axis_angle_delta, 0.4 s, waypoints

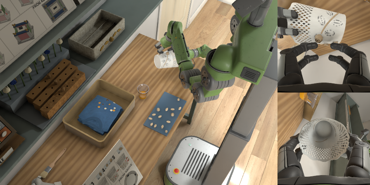R 437 -247 161, 57 81 14, -49 20 85, 112, tips 18 -65 147, 18 63 147, -18 64 147, -18 -62 147. L 495 -206 244, 27 -20 -94, 57 82 -1, 29, tips 18 23 131, 18 -22 130, -18 -21 130, -18 21 130. Base. Camera -22 1138 1606, 28 -55 -78, -87 -49 3

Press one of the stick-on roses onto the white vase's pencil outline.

right position: 0.0 0.0 0.0; rotation: 0.77 -0.64 -0.03 0.2; gripper: 9.7; thumb: -0.1 3.0 0.3; index: 0.1 -4.3 0.1; middle: 0.1 -3.9 0.1; ring: 0.1 3.6 0.1
left position: 0.1 0.2 -0.7; gripper: 2.8; thumb: 0.0 -0.1 0.0; index: 0.0 0.0 0.0; middle: 0.0 0.0 0.0; ring: 0.0 0.0 0.1
base: 0.0 0.0 0.0
